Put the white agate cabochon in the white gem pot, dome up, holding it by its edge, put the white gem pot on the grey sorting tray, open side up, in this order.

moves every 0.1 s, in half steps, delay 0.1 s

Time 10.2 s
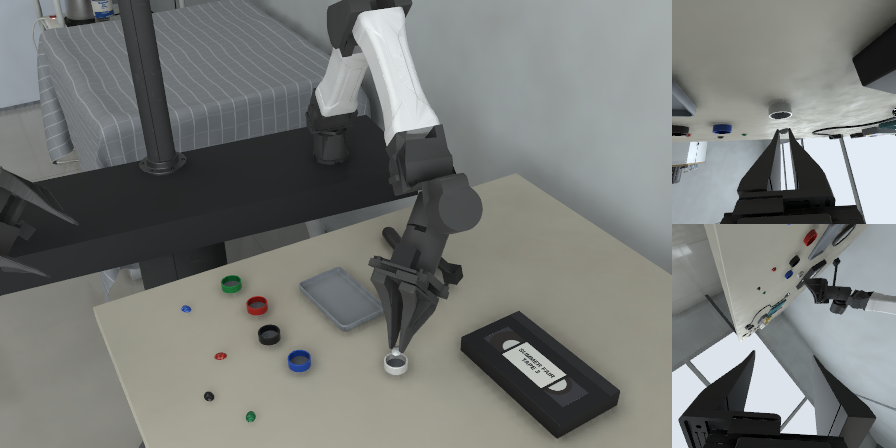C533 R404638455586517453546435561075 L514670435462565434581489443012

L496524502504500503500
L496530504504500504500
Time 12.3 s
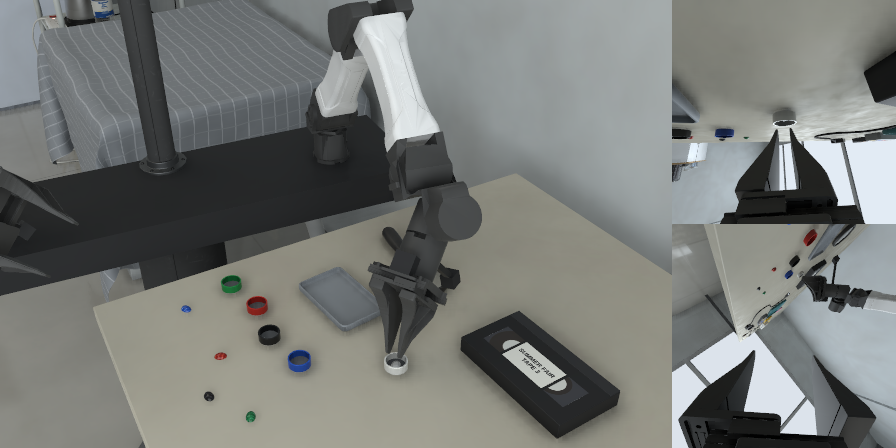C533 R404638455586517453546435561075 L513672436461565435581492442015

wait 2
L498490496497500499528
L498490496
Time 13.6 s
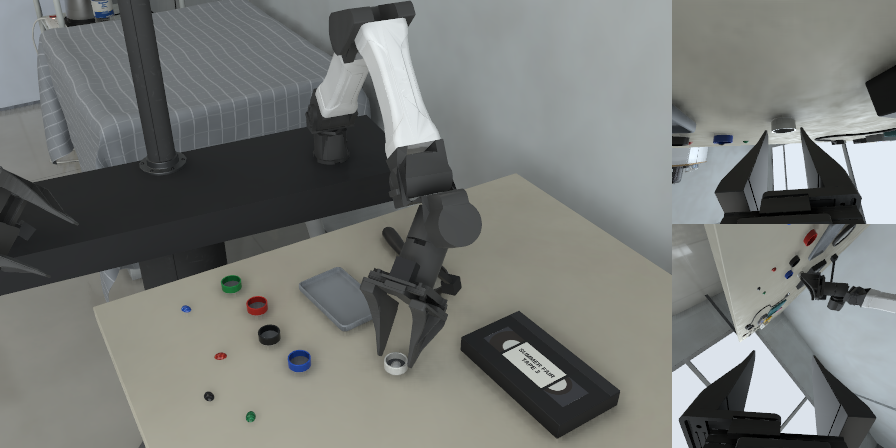C533 R404638455586517453546435561075 L513675436461565435581491442043

hold
L501506502500500500493
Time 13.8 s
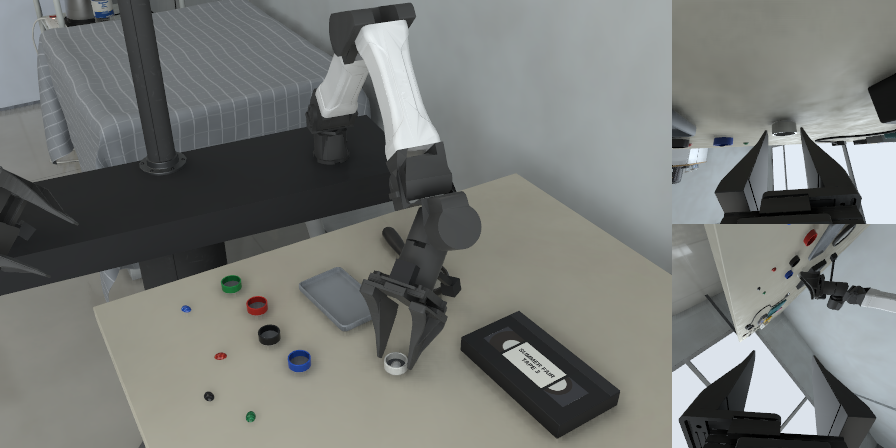C533 R404638455586517453546435561075 L513676436461565435581491442043

hold
hold
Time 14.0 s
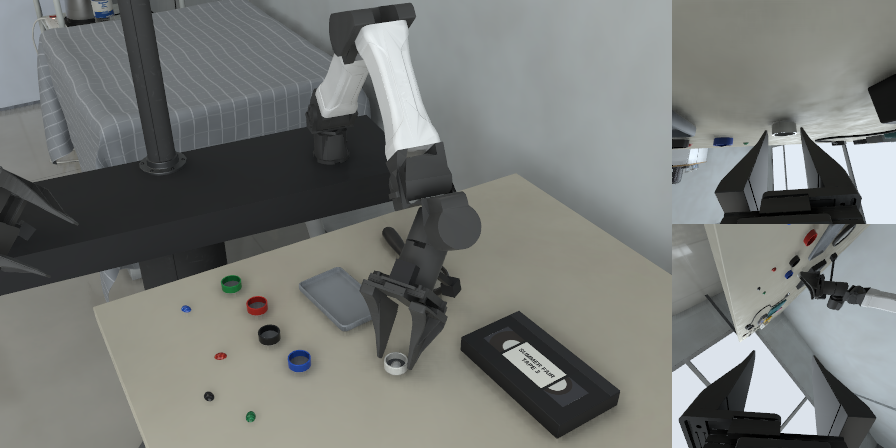C533 R404638455586517453546435561075 L513676436461565435581491442036

hold
L501506502500500500493
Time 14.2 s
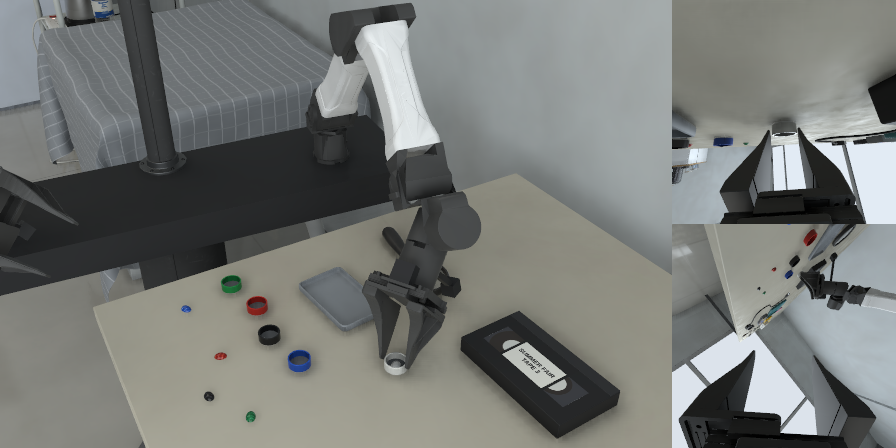C533 R404638455586517453546435561075 L513676436461565435581491442036

hold
hold
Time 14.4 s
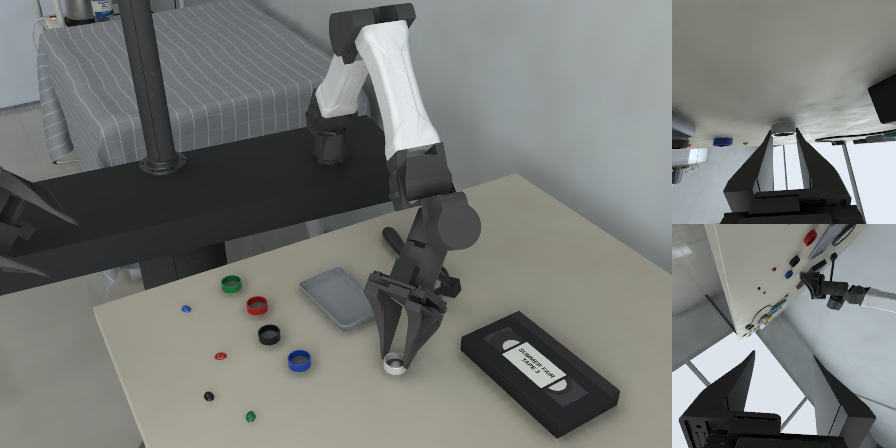C533 R404638455586517453546435561075 L513676436461565435581490442031

hold
L501494502
L498480501500500500500
L491460509500494500500
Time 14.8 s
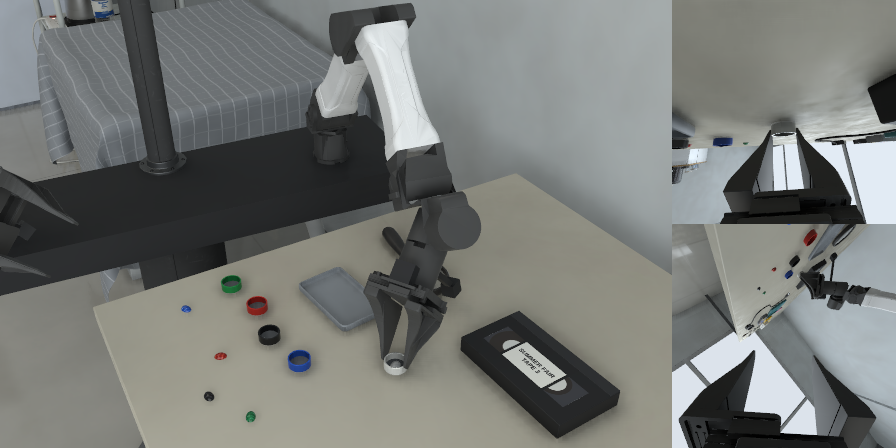C533 R404638455586517453546435561075 L513676436461565435581491442031

L488446520500488500500
L473446545498482501500
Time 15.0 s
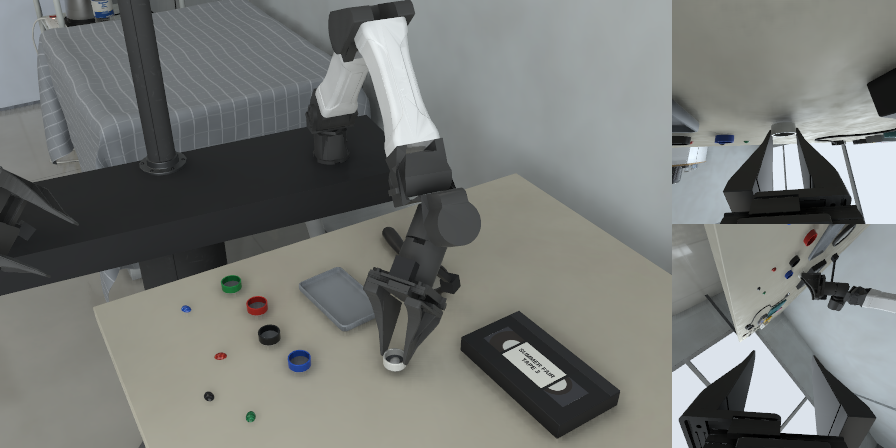C533 R404638455586517453546435561075 L512673437462566435582491443031

L461458569496478500500
L455478588498476501500
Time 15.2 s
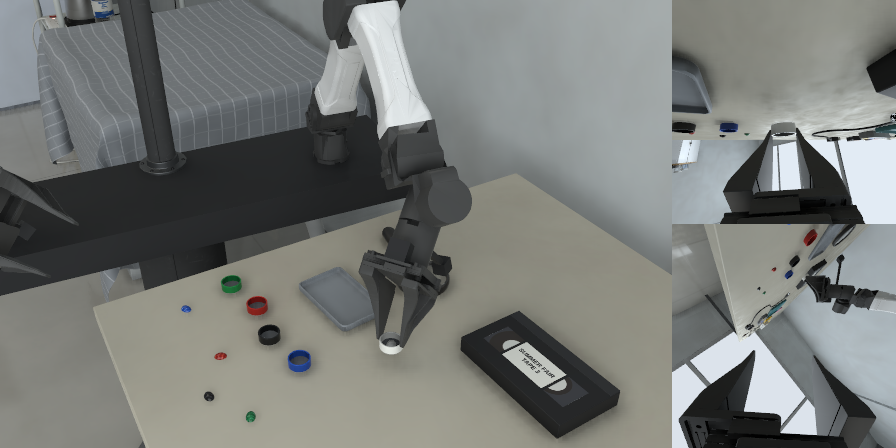C533 R404638455586517453546435561075 L511668440465565432585491448031

L453492593498474501500
L455500594498474501500
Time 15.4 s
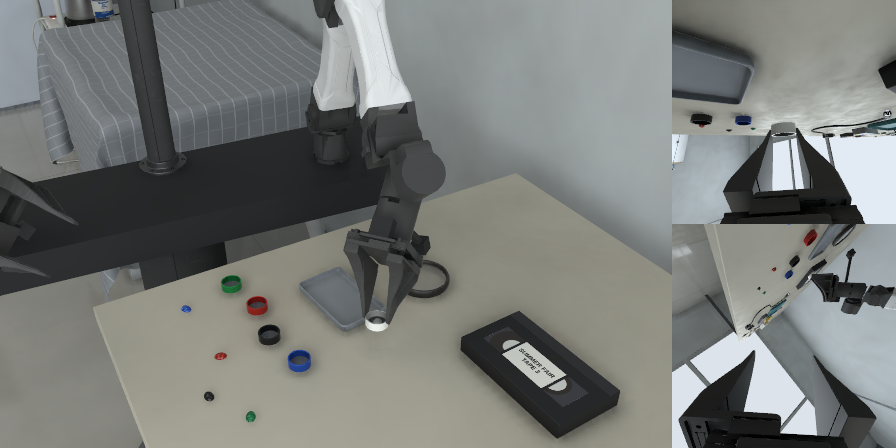C533 R404638455586517453546435561075 L506665449471564429589491455031

L455502594498476501500
L462504584498478501500
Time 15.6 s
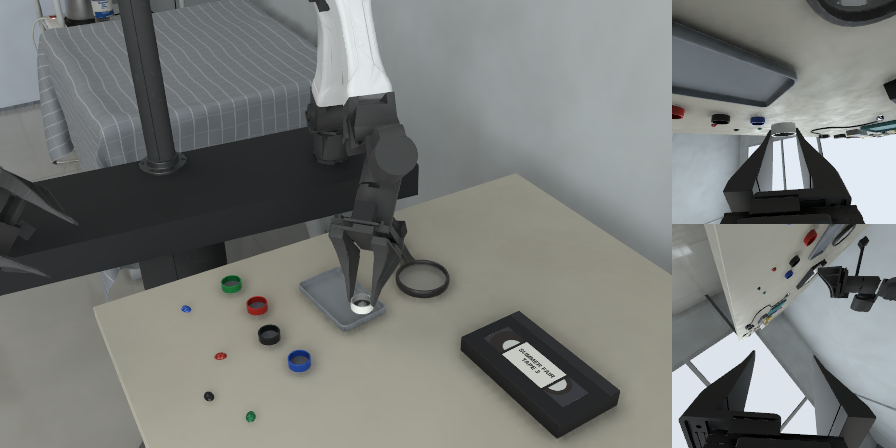C533 R404638455586517453546435561075 L501665458477564427592491463031

L469510567498482501500
L481520543500486500500
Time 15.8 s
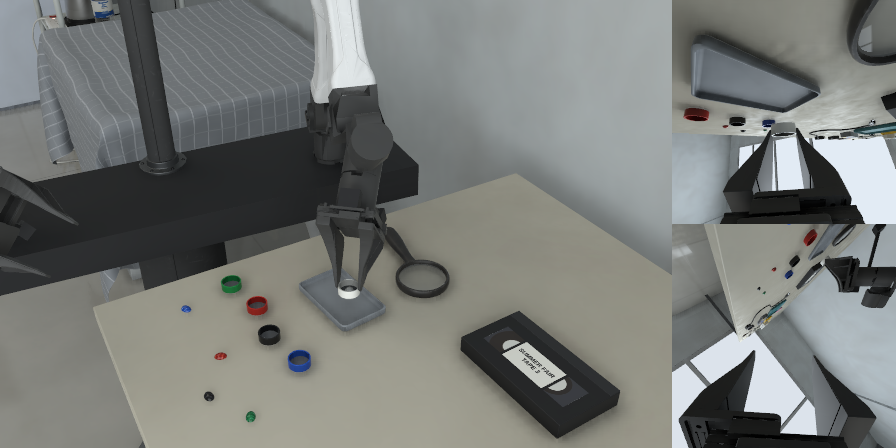C533 R404638455586517453546435561075 L497666466482564425595491470031

L491526522503492501500
L497520508
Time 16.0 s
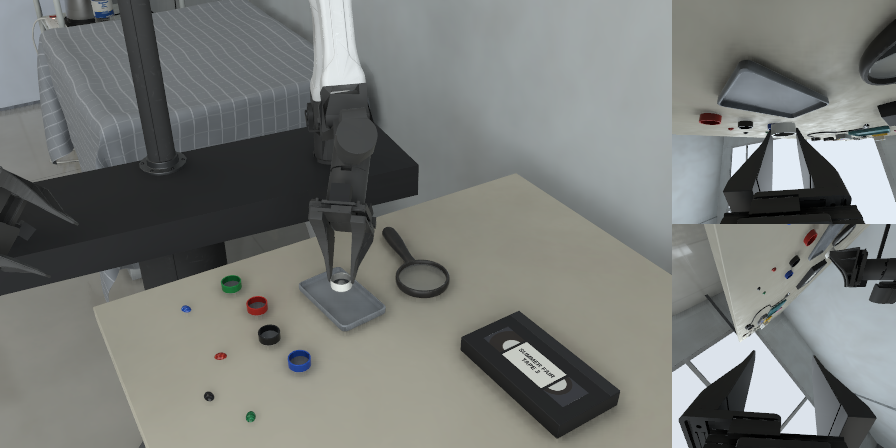C533 R404638455586517453546435561075 L495668471486564424596491475031

hold
L499504503
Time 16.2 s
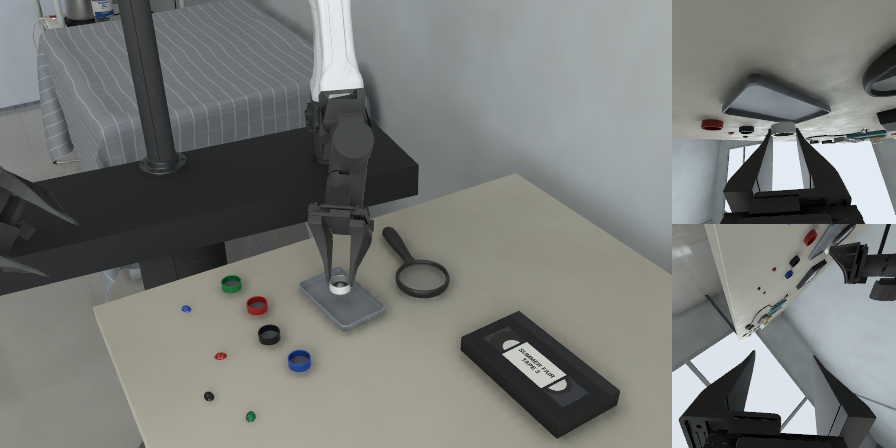C533 R404638455586517453546435561075 L495670472487565425597492476031

hold
hold
hold
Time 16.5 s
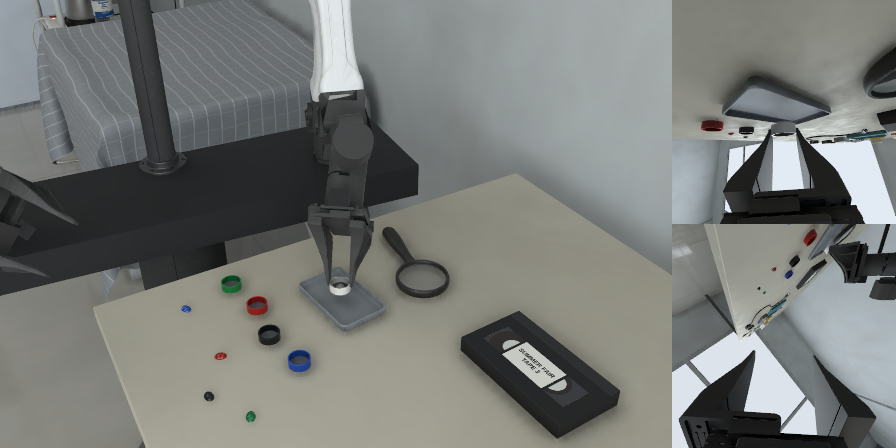C533 R404638455586517453546435561075 L495670472487564425597492476031

L499510503
L499516503
L499522503
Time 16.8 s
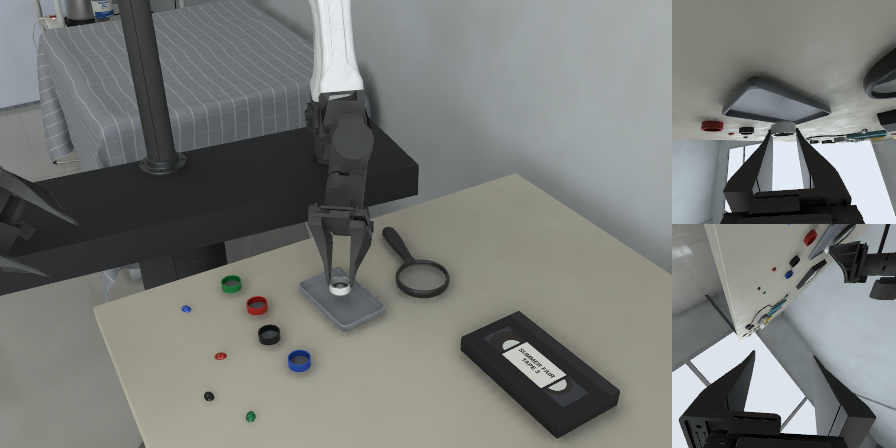C533 R404638455586517453546435561075 L495670472487564425597492476031

L498524501
L498522501
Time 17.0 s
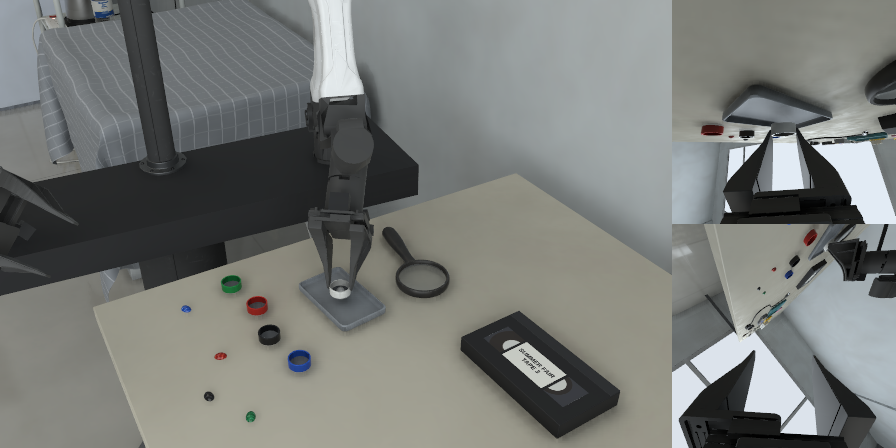C533 R404638455586517453546435561075 L495672473487565425597492476031

L500518500
L500510500
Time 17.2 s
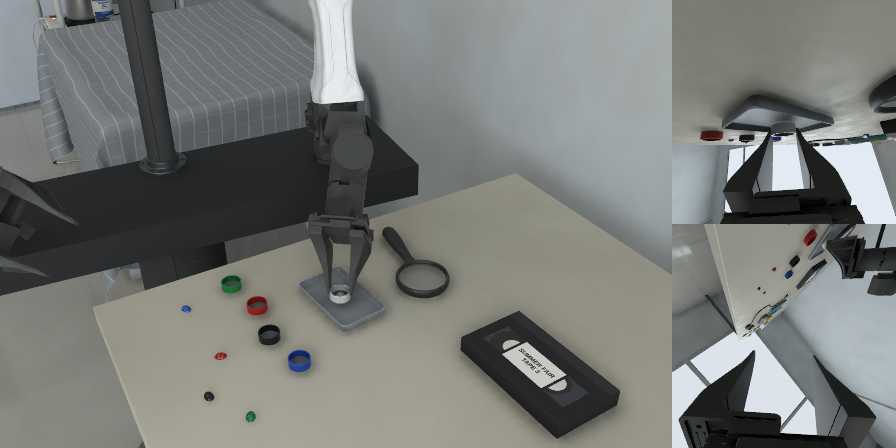C533 R404638455586517453546435561075 L495674473487565425597492476031

L499508503502500499511
hold
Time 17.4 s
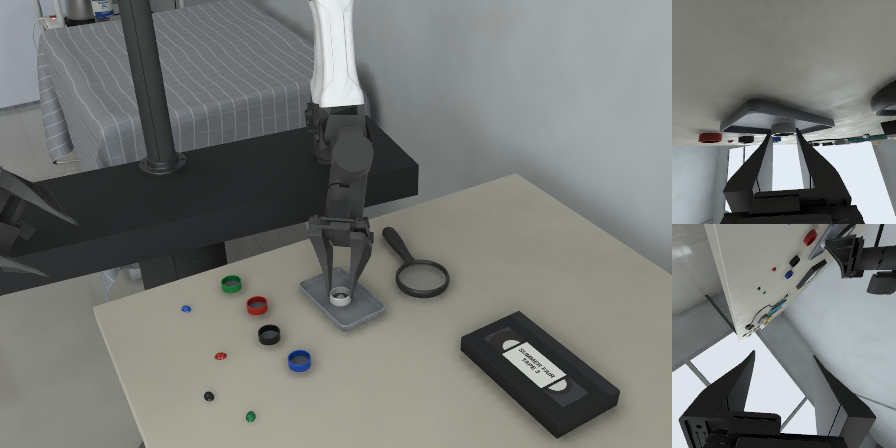C533 R404638455586517453546435561075 L495675472487564424597492476031

hold
L498508505503500501500
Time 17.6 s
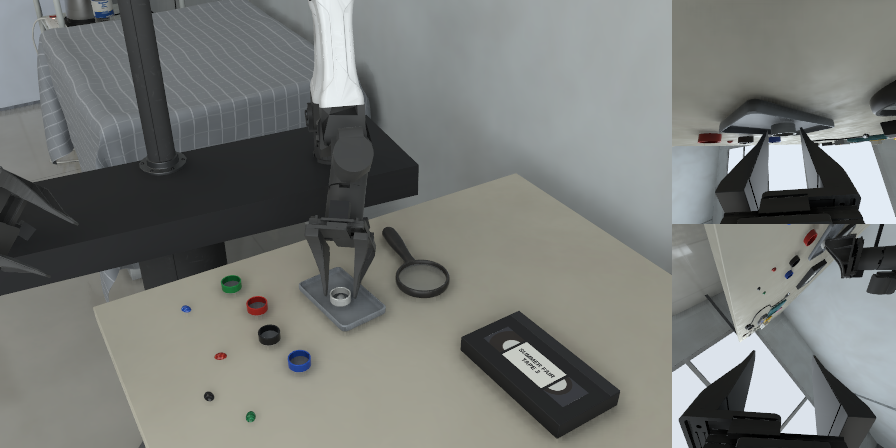C533 R404638455586517453546435561075 L495675472487564424597491476042

hold
hold
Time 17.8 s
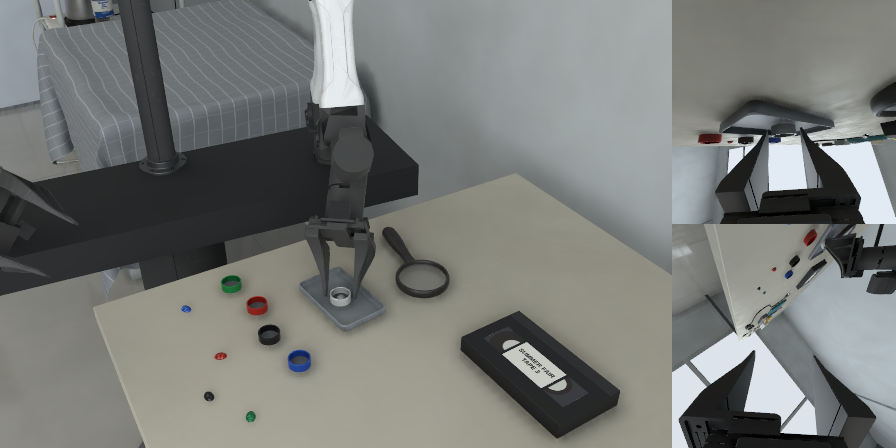C533 R404638455586517453546435561075 L495675472487564424597492476042

hold
L500490500500500500500
L500472500498500501500
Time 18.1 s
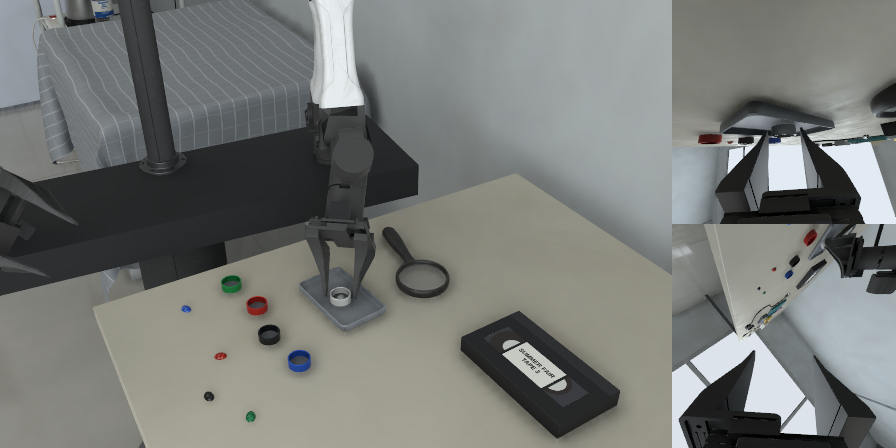C533 R404638455586517453546435561075 L495675472487564424597492477042

L499448507497498499500
L499430521496494500500
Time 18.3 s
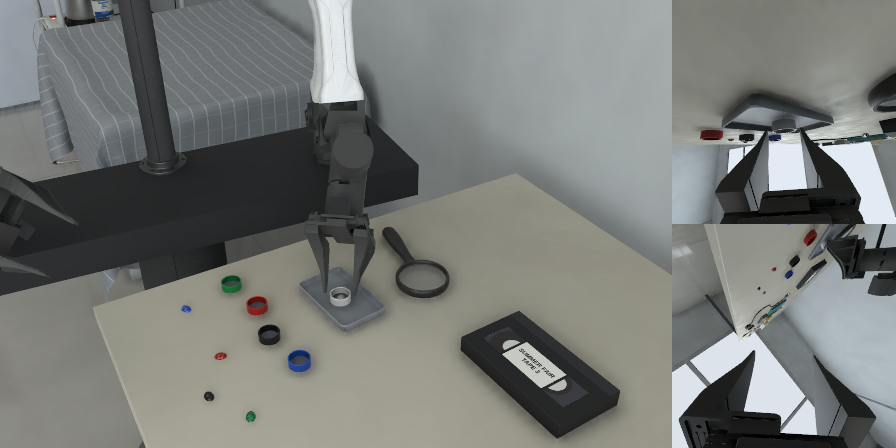C533 R404638455586517453546435561075 L495672473487564424597492477042

L501432547492484502500
L499448570490478503500
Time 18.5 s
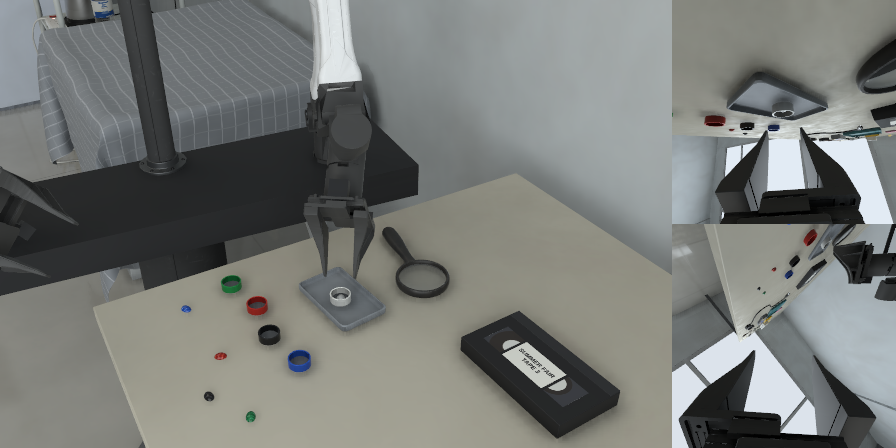C533 R404638455586517453546435561075 L495665475489563423597491480042

L497470580493476504500
L499480570495478503500
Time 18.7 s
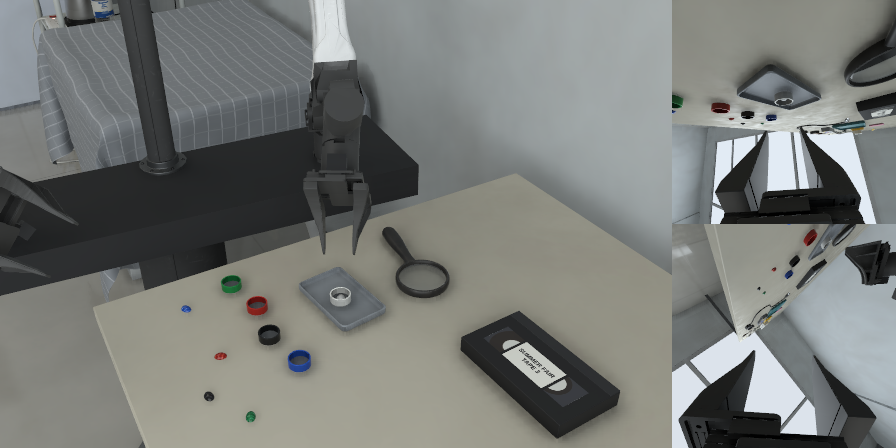C533 R404638455586517453546435561075 L495660482495559420599492488042

L499488547496484502500
L498494528498492501500
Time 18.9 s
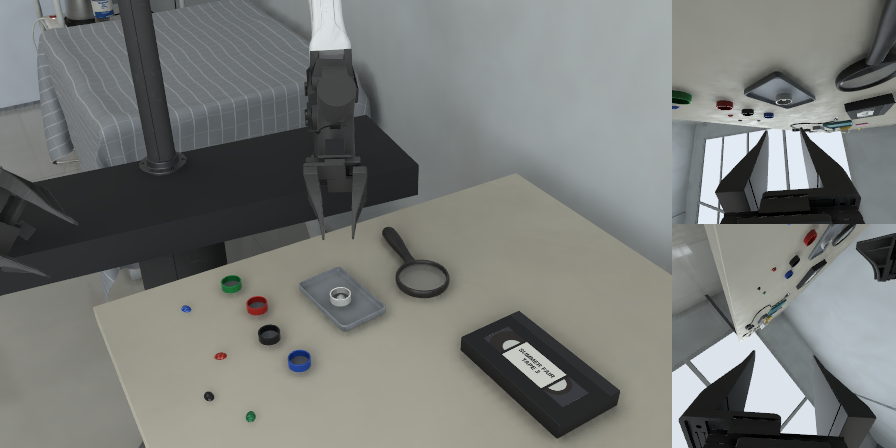C533 R404638455586517453546435561075 L495658488501558418600492495042

hold
hold
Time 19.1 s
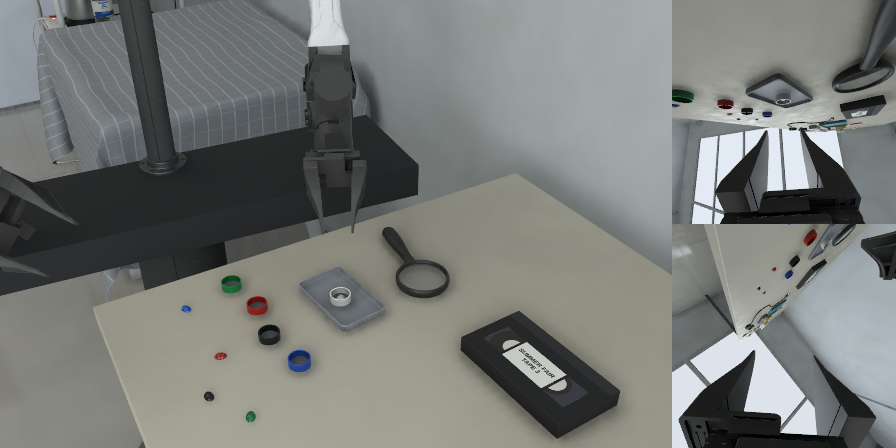C533 R404638455586517453546435561075 L494657490502557418600492497042

hold
hold
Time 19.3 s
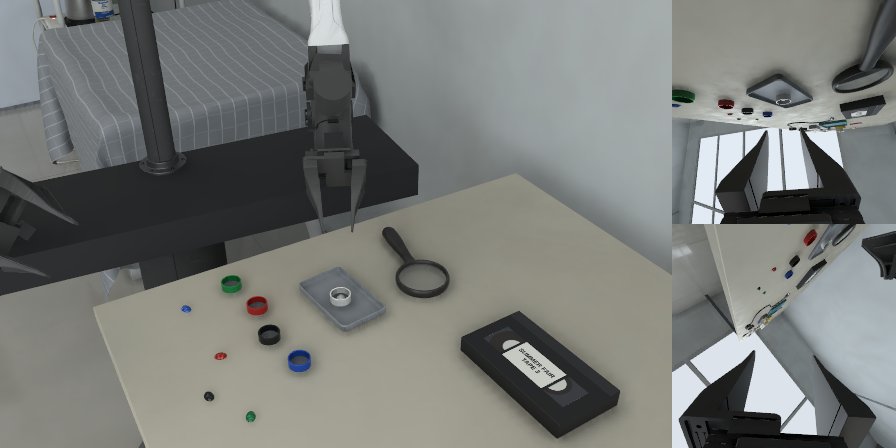C533 R404638455586517453546435561075 L494657490502557418600492497042

hold
hold
